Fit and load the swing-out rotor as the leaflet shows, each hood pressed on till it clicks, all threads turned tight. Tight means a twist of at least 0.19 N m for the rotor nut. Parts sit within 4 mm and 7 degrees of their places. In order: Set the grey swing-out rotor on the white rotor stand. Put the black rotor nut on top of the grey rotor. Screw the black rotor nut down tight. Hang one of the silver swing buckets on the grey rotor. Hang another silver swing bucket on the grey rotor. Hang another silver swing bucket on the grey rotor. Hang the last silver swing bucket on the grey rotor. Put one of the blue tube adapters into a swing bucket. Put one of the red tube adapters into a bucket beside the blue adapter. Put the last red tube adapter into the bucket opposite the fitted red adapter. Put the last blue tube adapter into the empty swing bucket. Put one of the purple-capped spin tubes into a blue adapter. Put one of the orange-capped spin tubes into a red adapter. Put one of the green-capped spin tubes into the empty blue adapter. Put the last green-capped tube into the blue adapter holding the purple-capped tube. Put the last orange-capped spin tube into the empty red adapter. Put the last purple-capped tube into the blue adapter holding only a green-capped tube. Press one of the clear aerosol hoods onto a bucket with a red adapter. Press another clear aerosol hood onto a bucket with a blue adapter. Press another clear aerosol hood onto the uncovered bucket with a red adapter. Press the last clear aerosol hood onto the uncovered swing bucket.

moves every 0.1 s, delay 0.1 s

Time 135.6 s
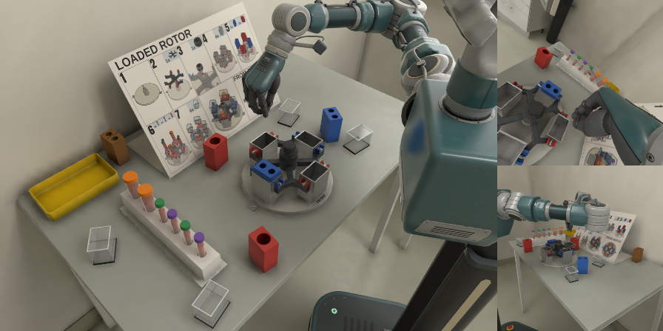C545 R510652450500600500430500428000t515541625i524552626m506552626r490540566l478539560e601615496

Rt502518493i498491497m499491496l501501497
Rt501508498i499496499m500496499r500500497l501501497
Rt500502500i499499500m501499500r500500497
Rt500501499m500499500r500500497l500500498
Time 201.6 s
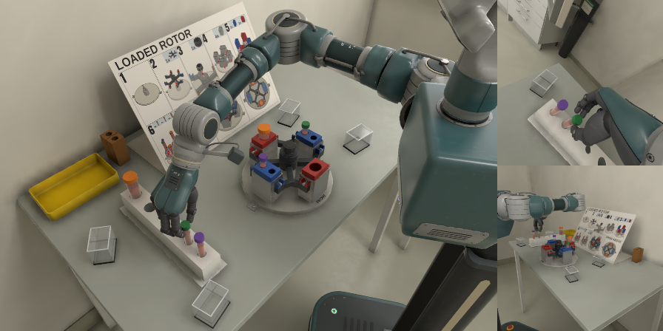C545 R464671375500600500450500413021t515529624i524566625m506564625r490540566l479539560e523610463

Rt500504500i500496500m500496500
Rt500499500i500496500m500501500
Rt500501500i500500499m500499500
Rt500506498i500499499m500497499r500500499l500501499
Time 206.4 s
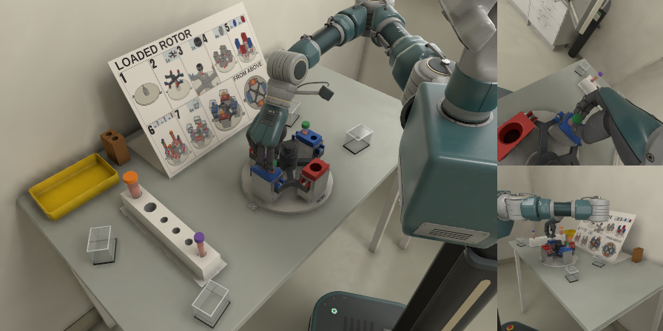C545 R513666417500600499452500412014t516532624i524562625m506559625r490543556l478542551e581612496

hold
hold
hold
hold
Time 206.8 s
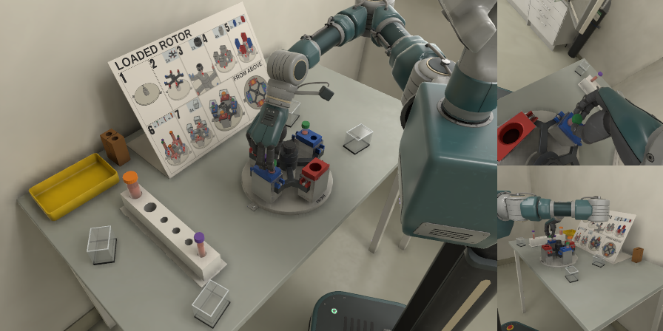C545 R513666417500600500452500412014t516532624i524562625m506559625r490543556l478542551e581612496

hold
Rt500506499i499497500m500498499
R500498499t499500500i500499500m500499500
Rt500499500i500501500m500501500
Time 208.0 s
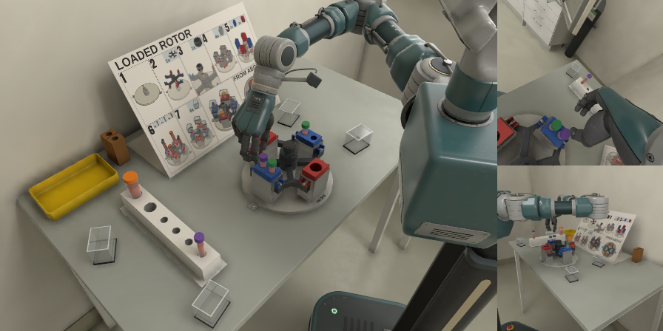C545 R502656417500600499449499414037t515521625i524573626m506573626r490542559l478540554e572609494

R436495494501507501500r500500502l500500502e453494481
R436498494500507501500e454499478
R437499494500508501500r500500502l500500502e457499476
R437501494500508501500r500500502e457499472
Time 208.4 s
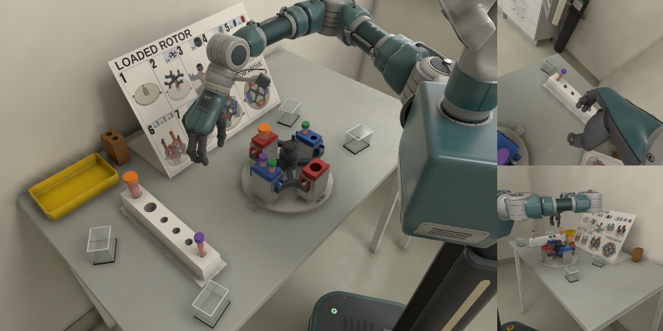C545 R474654415501600500442500419052t515513625i524580625m506580626r490541562l478539556e551606486

R436502494501508501500r500500502l501500502
R436504494501507501500r500500502
R439507494500506501500
R448512496500505501500r500499501l500500501
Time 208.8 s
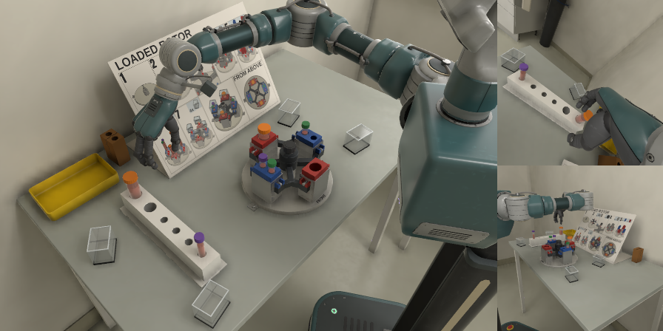C545 R447655412501600500433500426052t515513625i524580625m506580626r490541565l479539559e533606472

R460514497e474511468
R476515498501502501500e484508478
R489514499e492506488
R497509499e497505495
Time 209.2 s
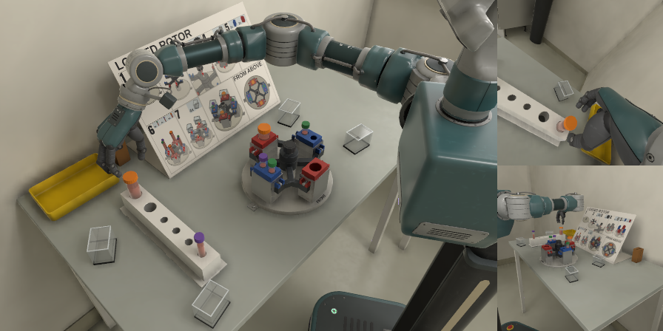C545 R429660411501600500430500429052t515513625i524580625m506580626r490540566l479539559e521610459

Re499504498
R501500499
hold
hold
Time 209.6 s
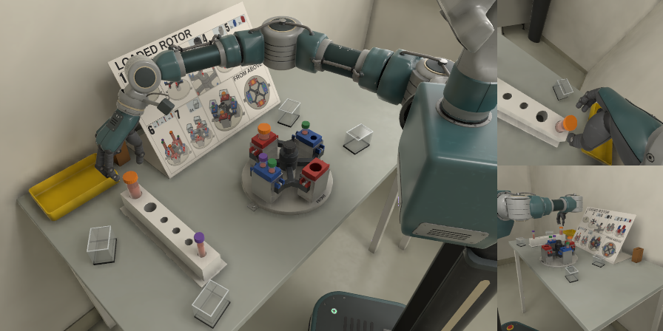C545 R428663411500600500429500429052t515513625i524580625m506580626r490540566l479539559e521612458

hold
R501504498t500505500i500495500m500495500
R501509498
R500514498t500505500i500495500m500495500
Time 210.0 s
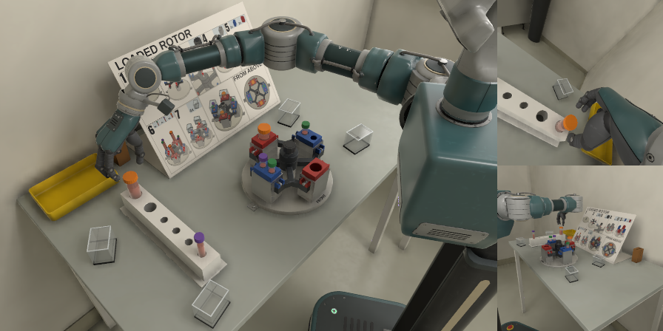C545 R428663411500600500429500429051t515514625i524579625m506579626r490540566l479539559e521612459

R500516499t500505500i500495500m500494500
R501514499t500504500i500495500m500495500
R502510499t500505500i500495500m500494500
R501505499t500505500i500494500m500494500
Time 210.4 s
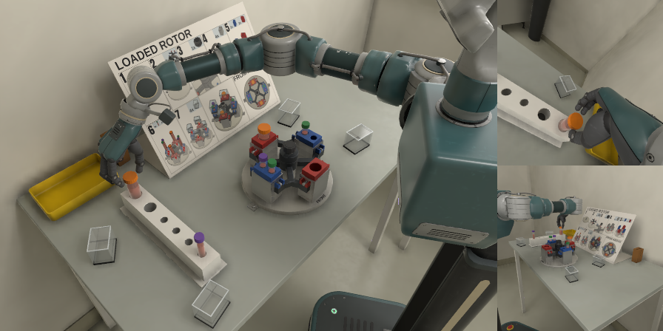C545 R428670411500600500429500429037t515520625i524572626m506572626r490540566l479539559e520615458

Rt499505500i500494500m500494500
Rt499502500i500494500m500494500
Rt500505499i499498499m500498499
R501498499t501513497i499496499m500496498r500500498l500500498
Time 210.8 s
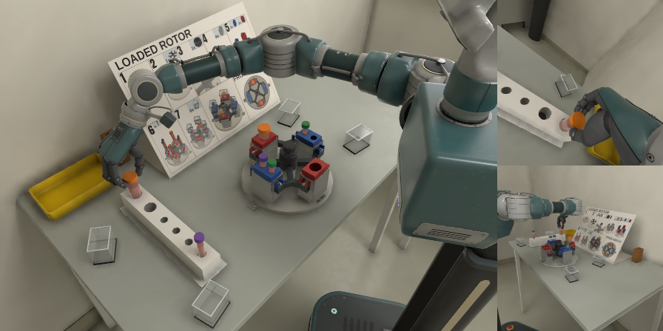C545 R428671411500600500429500429030t515522625i524567626m506566626r490540566l479539559e520616458

R501490499t502520495i499494498m500494497r500500497l501500497
R501480499t502519495i499492498m500492497
R502469499t502519495i499490497m500491496r500500497l501501497e500484501
R503462499m500490496r500500497e500481500
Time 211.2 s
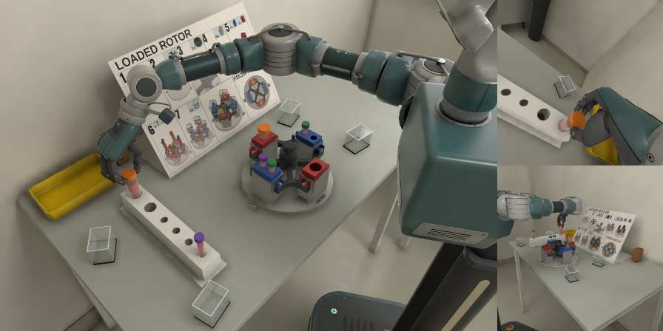C545 R428667411500600500429500429028t515525624i524567626m506567626r490540563l479539557e520615458

R505455499500497500500l500500498e502479500
R512453499500494500500m500491497r500500497l500500498e505481504
R527452501500490500500e512480514
R543455503500486500500r500501497l500501498e520483524
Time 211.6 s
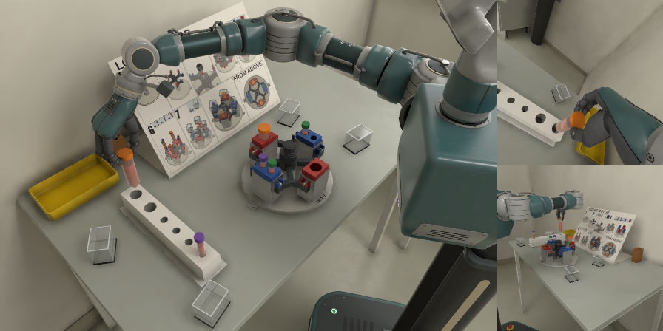C545 R431647411500600500433500425027t515525624i524567625m507566625r490540560l479540554e523603462

R554466504500483500500e526489529
R559474504500481500500
R561481504500479499500m499491497r499501499l500501498
R562485503500478499500
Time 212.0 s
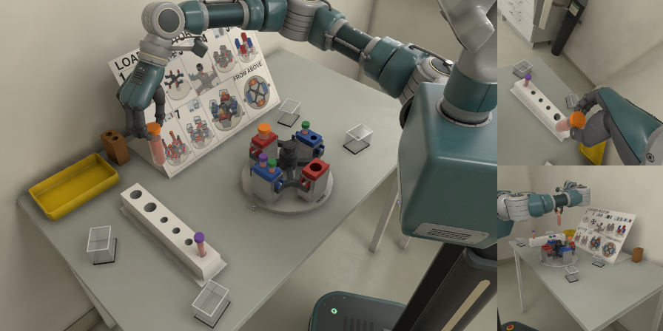C545 R454633414499600500454500411027t515525624i525567625m507566625r491541557l479541552e536600475

R563490503500477499500e528503523
R563493504500476499500t503519495r500501499e528504521
R563495504500476499500e528504519
R563496504500476499500e527506517
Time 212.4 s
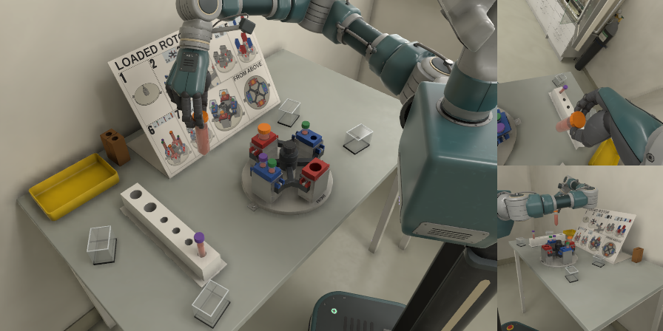C545 R477629415499600500482500402027t515525624i524567625m506566625r490542557l478542551e545601482

R563497504500477499500e528506516
R563499503500478499500e529506515
R564501503500478499500e530507514
R564502504500479498500e531508513
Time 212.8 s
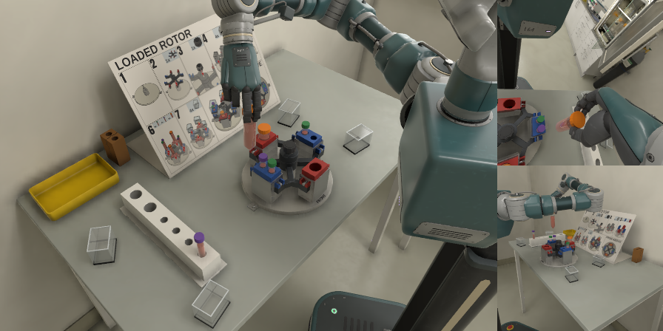C545 R503628417499600500515501401027t516524625i524567625m506566625r490542556l478542551e558603489

R564507504500481498500e534507512
R562512503500483499500e537507511
R552520502500486499500
R538527501499489499500
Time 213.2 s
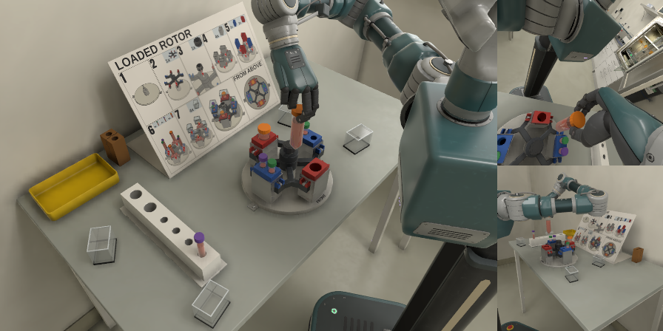C545 R530631420499600500542501409027t516524625i524567625m506566625r490542556l478542551e572605494

R520526500499494499500
R508519499500497499500
R503510499
hold
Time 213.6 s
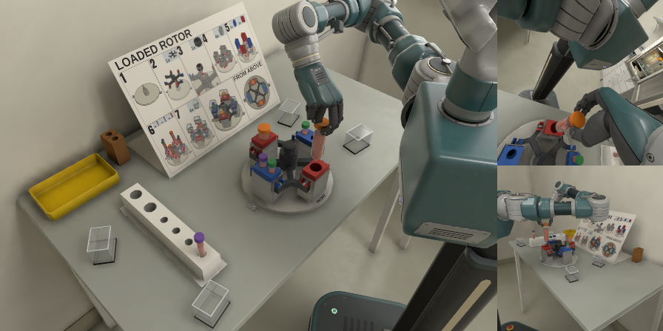C545 R540641420500600500552500415027t516524625i524567625m506566625r490542556l478542551e579610495

hold
hold
Rt501519495r500501500
hold
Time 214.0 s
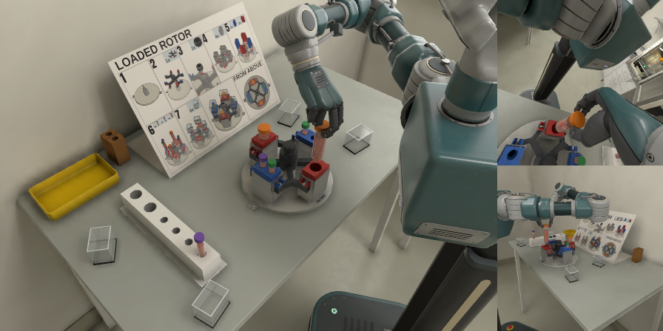C545 R540642420500600500552500415027t516524625i524567625m506566625r490542556l478542551e580610495

hold
hold
R500504498
R500509498
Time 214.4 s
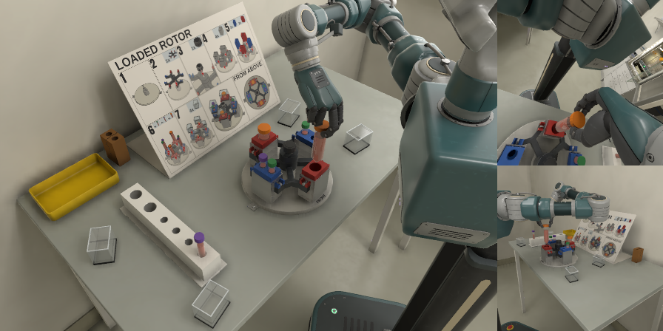C545 R540642420500600500552500414027t516524624i524567625m506566625r490543556l478542551e580610495

R501511498
R501511499
R501513499
R500517499
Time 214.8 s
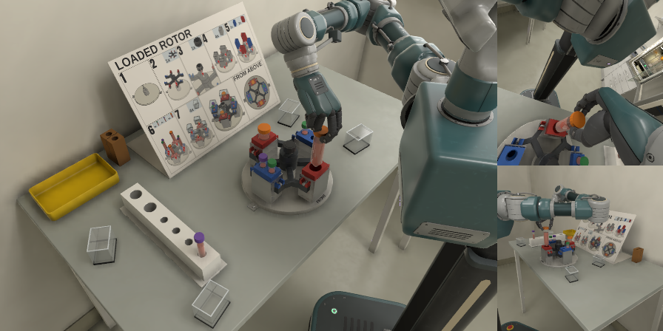C545 R540646420500600500552500414027t516524624i524567625m506566625r490543556l478542551e580611496

R500523498
R500529498
R501531499
R501528499
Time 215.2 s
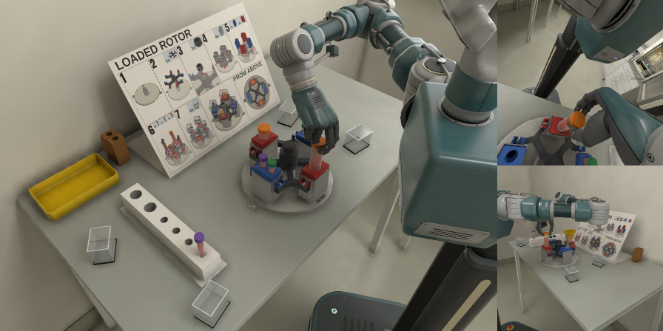C545 R540656420500600500552500414027t516524625i524567625m506566625r490543556l478542551e581614496

R500521499e504502501
R500514499
R500507499
hold
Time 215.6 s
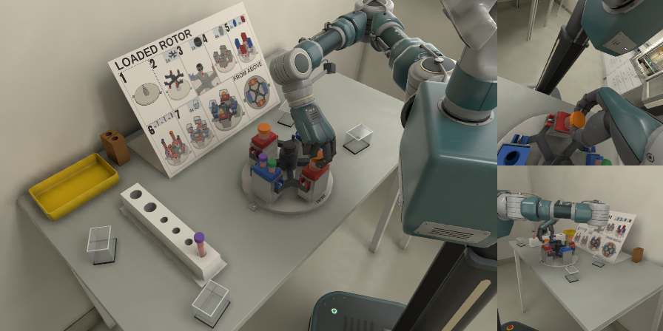C545 R540666420500600500552500414027t516524625i524567625m506566625r490543556l478542551e581616496

R501499499
hold
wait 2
Rt500510498i499495499m500496499
R500498499t499500500i500499500m500499500
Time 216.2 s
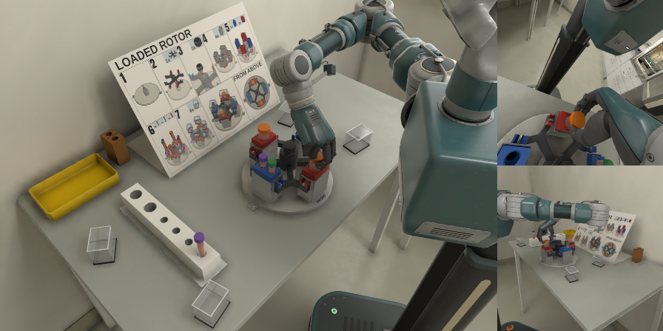C545 R540666420500600500552500414027t516524625i524567625m506566625r490543556l478542551e581616496

Rt500499500i500501500m500501500
R501497498t500499500i500502500m500502500
R501491498t501499500i500503500m500502500
R499485497t500501500i500499500m500499500
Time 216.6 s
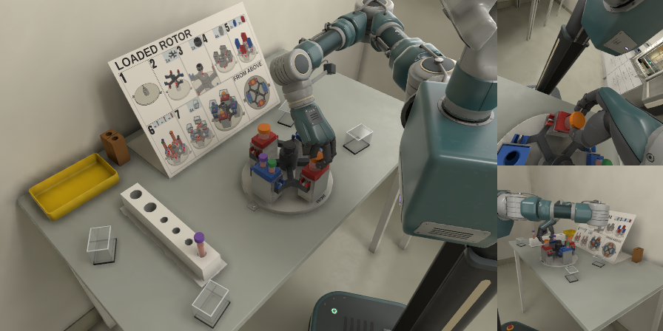C545 R540665420500600500552500414032t515522625i525569626m506568626r490543556l478542551e581616496

R490485491500501500500t500497500i500503500m500503500
R479488482500503500500t500499500m500504500r500500503l500499501
R466492471500506500500i499503500r500499504l500498505
R456494464500509500500r500498507l500498504e448498485
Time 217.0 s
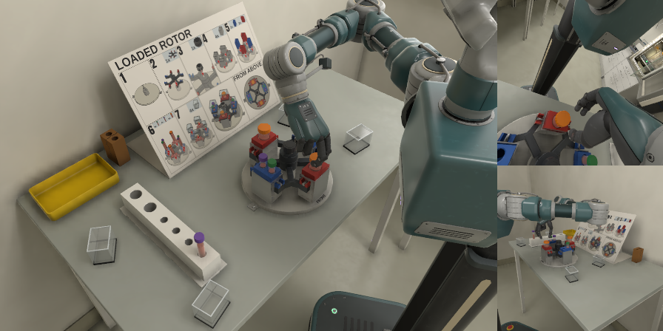C545 R534659415500600500549500413036t516521625i525572626m506571626r490543558l478541551e575615495

R452496460500512500500l501499506
R451497460500513500500t499500500r500500503
R451498459500514501500r500500502l501500504
R451499459500515501500r500500502l500500502
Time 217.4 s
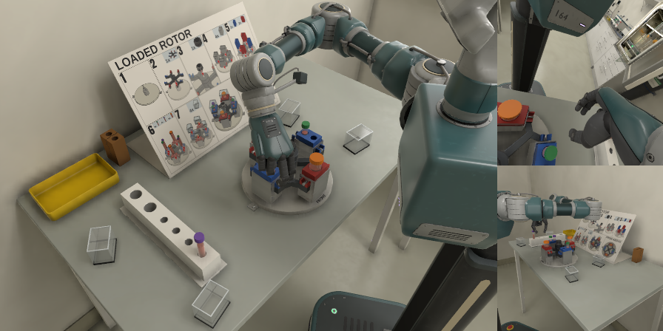C545 R513658399501600500534500406036t515521625i524572626m506572626r490541563l479539558e552615487

R451500459500515501500e460497471
R450501460500514501500r500499501e463495470
R450502460500513501500r500499501e464495466
R452504461500512501500
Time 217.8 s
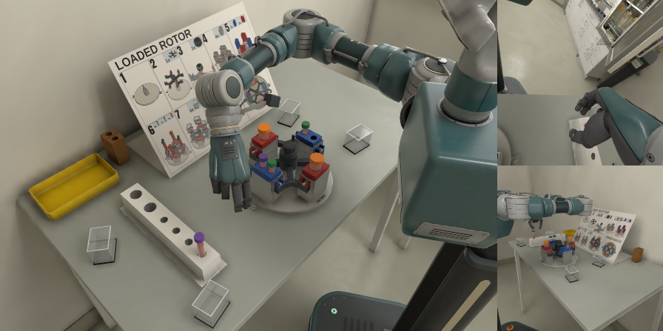C545 R491658382501600500514500401037t515521625i524572626m506572626r490541565l479539559e534613474

R458505465500510501500
R466507472500507501500
R477508481500504501500
R488510490500502501500
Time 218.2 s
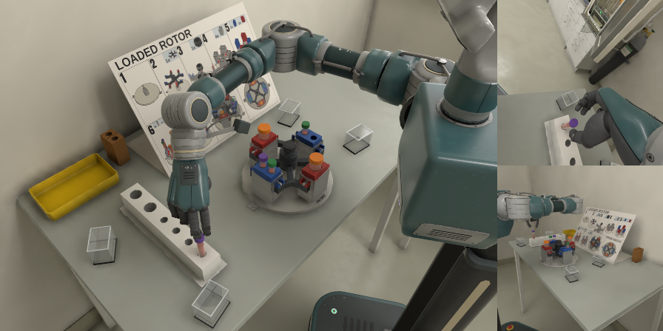C545 R475660368501600500501500400037t515521625i524572626m506572626r490540566l479539559e521614459

R496507496
hold
hold
hold
hold
